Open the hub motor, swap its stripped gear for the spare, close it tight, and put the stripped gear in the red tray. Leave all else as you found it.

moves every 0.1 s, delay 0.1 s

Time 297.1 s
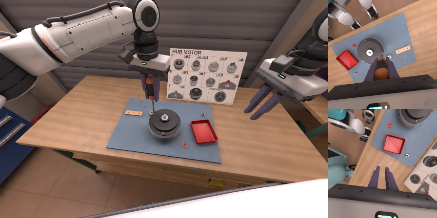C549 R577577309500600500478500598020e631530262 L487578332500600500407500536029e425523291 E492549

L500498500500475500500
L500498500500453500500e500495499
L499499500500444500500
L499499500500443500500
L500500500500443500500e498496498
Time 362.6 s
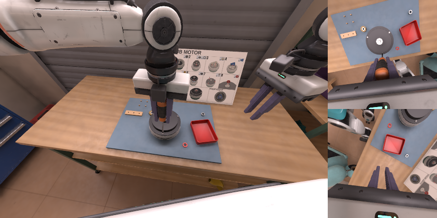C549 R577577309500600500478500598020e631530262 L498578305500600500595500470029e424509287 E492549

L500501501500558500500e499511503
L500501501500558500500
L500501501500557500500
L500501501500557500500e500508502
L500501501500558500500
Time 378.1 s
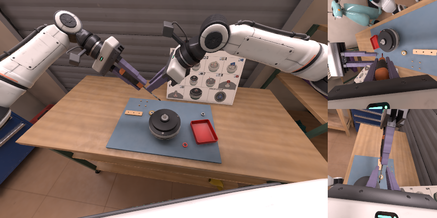C549 R484568338437574524524489596026e597531301 L478568340570571490430571509029e400543282 E492549

R491511503
R495506501 L500500500
hold
hold
R500500500500500500474
hold
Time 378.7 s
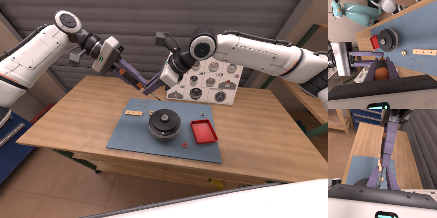C549 R480573340437574524524489596026e594533302 L478568340570571490430571509029e400543282 E492549

hold
hold
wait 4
L500500500500500500527
hold
hold
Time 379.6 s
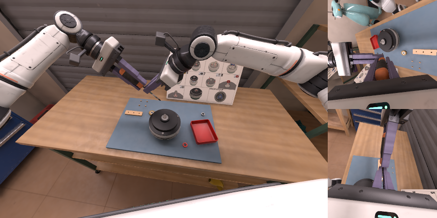C549 R480573340437574524524489596005e594533302 L478568340570571491430571509029e400543282 E492549

hold
hold
hold
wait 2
L488487502
L475474503
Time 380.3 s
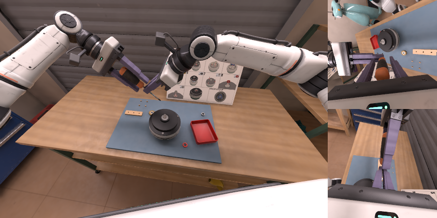C549 R480573340437574524524489597005e594533303 L477567340570571490430571509056e400543282 E492549

L465465504
R500501502500500499500 L461461505500500501500e497473500
R501511512500500494500 L459460505501500503500e500466501
R501522524499501488500 L457464502501500507500
R501529532498501483500 L453477491501500513500
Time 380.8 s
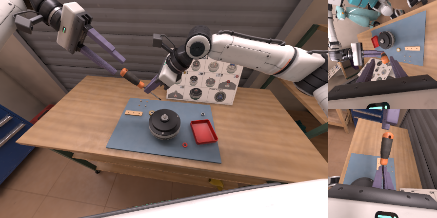C549 R480576343442578523523488597005e592532304 L456547343568573491428568510056e398530281 E492549

R501532535498500480500 L451490478502500519500
R502536533499500479500 L452505467503500521500e469491476
R502539531499501479500 L455514461503500521500e462493466
R503543526498501480500 L457518459502500521500e464493462
R504545519498500480500 L457519458502501521500e469492461
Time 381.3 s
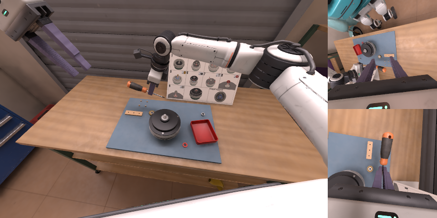C549 R481596361476595519518485597005e566532310 L431547327538592496408538512056e386522270 E492549

R505544512499500481500 L457518458502501521500e473490460
R504541506499500484500 L459516459501500520500e477494461
R503533502500500490500 L467513466501500516500e484497470
R501525500 L476510476501500512500e489496476
R501516501 L487505488e495496487
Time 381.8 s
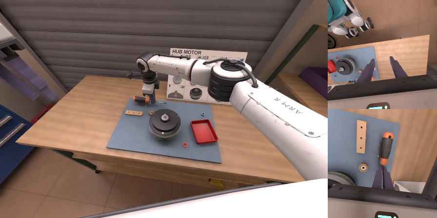C549 R483618365502599516514484598005e539540308 L409555307504600500401503513056e372519249 E492549

R500509500 L497501496499500502500
R499507500
R500506500
R500503500
L500501500
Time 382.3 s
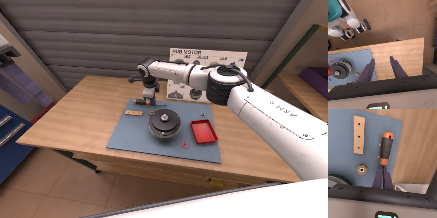C549 R483622366502599516514484598005e538543307 L407556305500600500401500513056e370518246 E492549

hold
hold
R500502500499500500511
hold
hold
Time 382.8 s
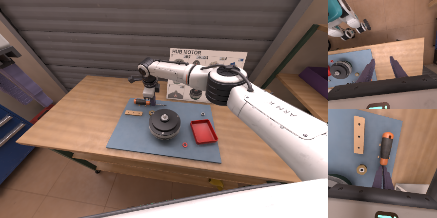C549 R483622366502599515514484598005e538543307 L407556304500600500401500513056e370518246 E492549

hold
hold
hold
hold
hold
R500488500
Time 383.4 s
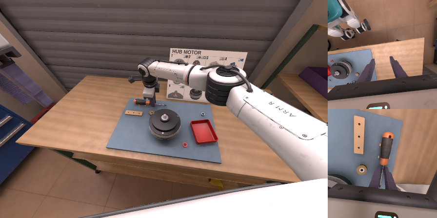C549 R483622366502599515514485598016e538543307 L407556304500600500401500513056e370518246 E492549

R500475500500499500500
R500465499500496499500
R501461498499492499517
R504454495498486498500e509473502
R508450488497481497500e515468502
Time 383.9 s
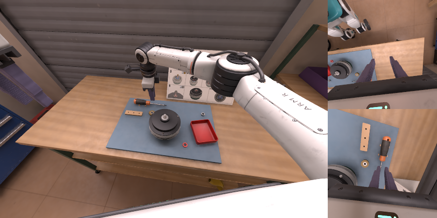C549 R483606365502599515505485599016e541536308 L407556304500600500401500513056e370518246 E492549

R515458475497479497500e530474504
R522471463497479498500
R529486456497479498500
R531496452497480498500
R531501450496480498500e545498496
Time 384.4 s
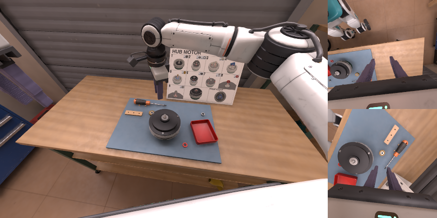C549 R494589347501599512465489593033e560524310 L407556304500600500401500513056e370518246 E492549

R532501450496479498500e542497493
R532501450496479498500e540499491
R532501450496479498500e536502490
R531502450496479498500e535501488
R530505451496479498500
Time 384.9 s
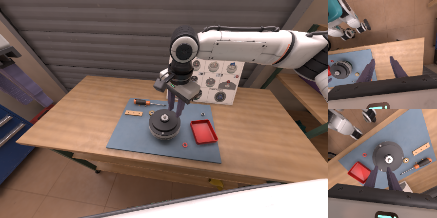C549 R512589320500600507431495572033e584523306 L407556304500600500401500513056e370518246 E492549

R526519458496479499500
R521536466496479499500
R513549478496480499500
R506553489497480500500
R503545494498483500500e502520499
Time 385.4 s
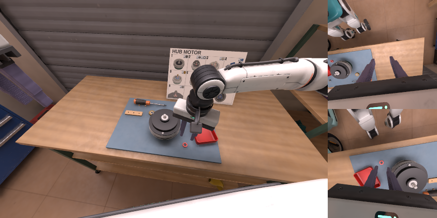C549 R523606302500600502408499539033e598531300 L407556304500600500401500513056e370518246 E492549

R501533497499488500500
R500517499499494500500
R500505500
hold
hold
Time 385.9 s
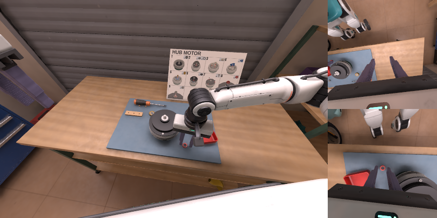C549 R524619301500600500403500525033e598539300 L407557304500600500401500513056e370518246 E492549

hold
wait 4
R499507500
R499513499
R500512499
R500507500
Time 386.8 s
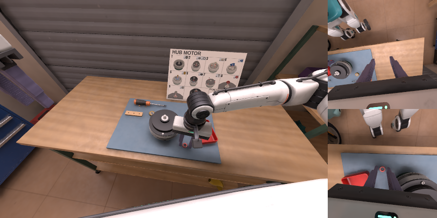C549 R524622300500600500403500525033e597540300 L407557304500600500401500513056e370518246 E492549

hold
hold
R500500500500500500497
hold
hold
R500500500500500500497
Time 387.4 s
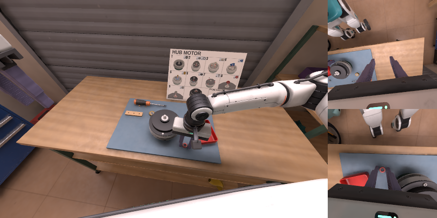C549 R524624301500600500403500525030e597541300 L407557304500600500401500513056e370518246 E492549

hold
R500500500500500500497
hold
R500500500500500500497
hold
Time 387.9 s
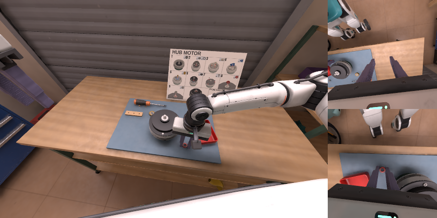C549 R524624301500600500403500525022e597541300 L407557304500600500401500513056e370518246 E492549

R500500500500500500497
hold
R500500500500500500497
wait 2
R499481500500495500500
R498461501500490500500
R496448504500486500500
R492443507500482500500
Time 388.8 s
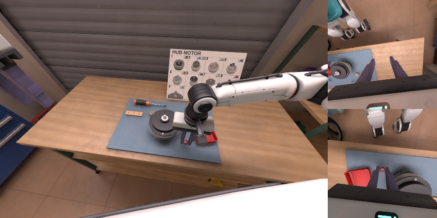C549 R523612301500600500401500515022e598537301 L407557304500600500401500513056e370518246 E492549

R484445515500480500500e484470506
R474453524500481499500
R464472533500481499500
R459491537500481500500
R465505532500485500500
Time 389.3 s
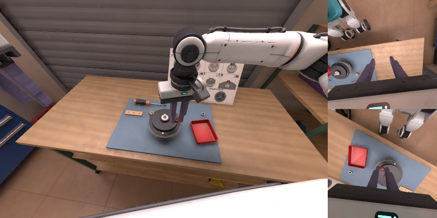C549 R509588314500600500402500478022e586523305 L407556304500600500401500513056e370518246 E492549

R474510524500489500500
R487508513501494501500
hold
hold
R500501501
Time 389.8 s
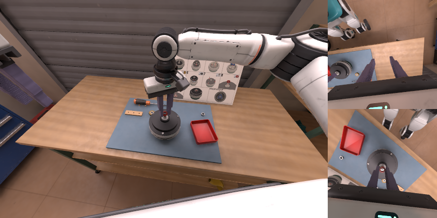C549 R500591322500600500407500464022e574525309 L407556304500600500401500513056e370518246 E492549

hold
hold
hold
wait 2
R500504500
R500508500
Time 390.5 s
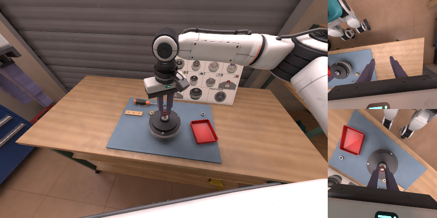C549 R500591322500600500406500465022e574526309 L407556304500600500401500513056e370518246 E492549

R500506500
hold
hold
R500506500
R500511500e501502500
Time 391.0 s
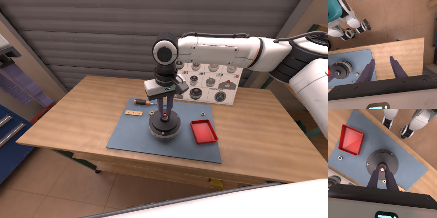C549 R500593322500600500406500465022e574527309 L407556304500600500401500513056e370518246 E492549

R500510500
R500505500
hold
R500501500
hold
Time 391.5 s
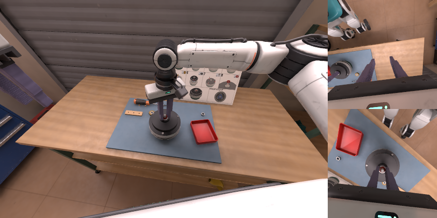C549 R500597322500600500406500465022e574528309 L407556304500600500401500513056e370518246 E492549

hold
R500501500500500500511
hold
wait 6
R500488500
R503477501500501500497
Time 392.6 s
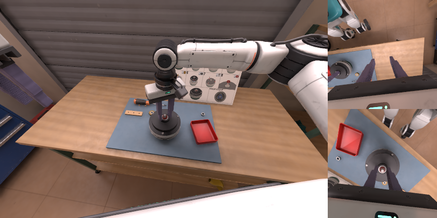C549 R500597322500600500406500465033e574528309 L407556304500600500401500513056e370518246 E492549

R518478508500506500497
R534486515500512500500
R546493519499515500500e535497489
R550497521499517500500e538499486
R551499522500517500500e535500485
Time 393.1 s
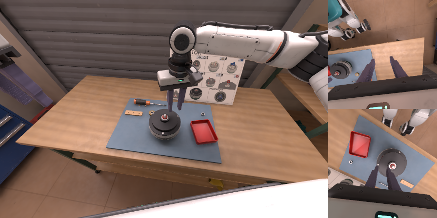C549 R513588328500600500402500480030e585524306 L407556304500600500401500513056e370518246 E492549

R550501522500517499500
R550506522500517499500
R549514521500517500500
R544525519500517500500
R537535516500517499500
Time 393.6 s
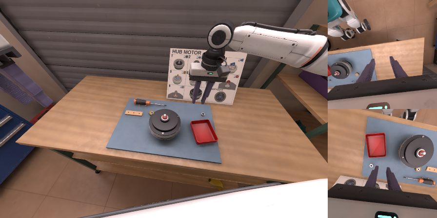C549 R541591340499600500401499513030e603527297 L407556304500600500401500513056e370518246 E492549

R527543512500517499500e510514493
R518547508501516500500e506513496
R510541505501513499500
R503530502501510499500
R500516500500505500500
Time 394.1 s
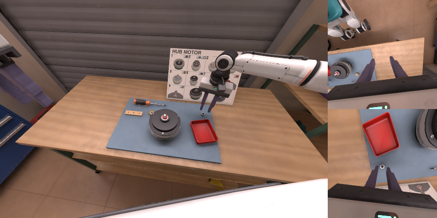C549 R555615346500600500410500544030e607536294 L407556304500600500401500513056e370518246 E492549

hold
hold
hold
R500500500
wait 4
R500507500
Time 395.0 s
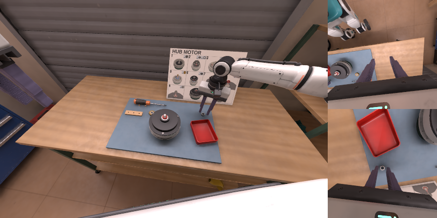C549 R555617346500600500411500546030e608537294 L407556304500600500401500513056e370518246 E492549

R499514500500499500500
R499513500
R500508500
hold
R500501500
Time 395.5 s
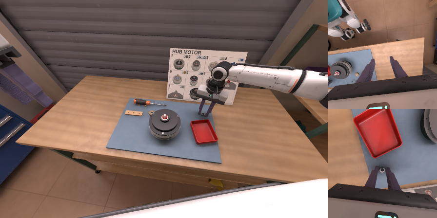C549 R555622346500600500411500545030e607539294 L407556304500600500401500513056e370518246 E492549

R500500500501499500470
R500500500
R500500500500500500500
hold
hold
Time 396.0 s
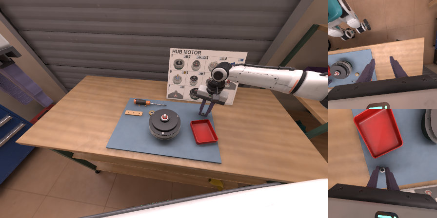C549 R555622346500600500411500545019e607539294 L407556304500600500401500513056e370518246 E492549

hold
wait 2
R499482500500494500500
R498463499500486500500
R493451497500479500500
R485447493499474500500e497478502
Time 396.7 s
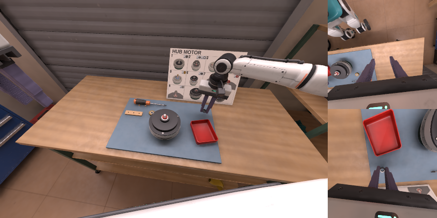C549 R554612345500600501405500531018e608536293 L407556304500600500401500513056e370518246 E492549

R475449489499472500500e491477506
R464457485500472500500
R456470481500472499500
R450481478499472499500
R446491477499472500500
